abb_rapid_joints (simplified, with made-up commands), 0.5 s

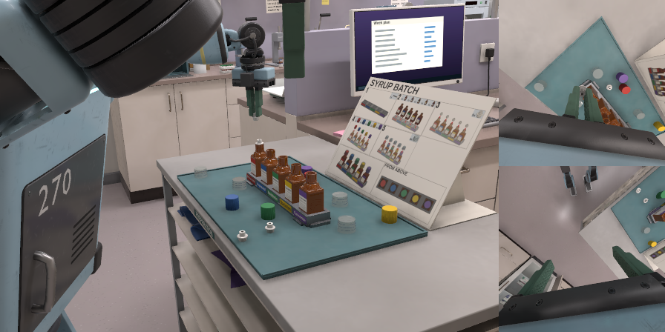R joints 126 18 -73 84 -69 115 -106, 425 -75 401, 0 0 -100, 0 100 0, 110. L joints 77 96 -57 84 -88 97 54, 315 679 189, 1 1 -100, 91 -42 1, 11. Torso joints 494. Base. Camera 425 -631 457, -10 95 -31, 100 9 -5
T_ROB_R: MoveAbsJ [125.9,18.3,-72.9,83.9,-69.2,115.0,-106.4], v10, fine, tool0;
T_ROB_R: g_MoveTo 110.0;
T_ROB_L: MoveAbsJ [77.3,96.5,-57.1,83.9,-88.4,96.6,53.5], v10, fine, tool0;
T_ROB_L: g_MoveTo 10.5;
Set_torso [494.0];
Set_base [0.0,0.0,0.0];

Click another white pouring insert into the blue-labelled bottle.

T_ROB_R: MoveAbsJ [125.9,18.4,-72.9,84.0,-69.2,115.0,-106.4], v10, fine, tool0;
T_ROB_L: MoveAbsJ [77.9,90.2,-51.3,101.2,-87.5,102.6,76.4], v300, fine, tool0;
T_ROB_L: g_MoveTo 0.4;
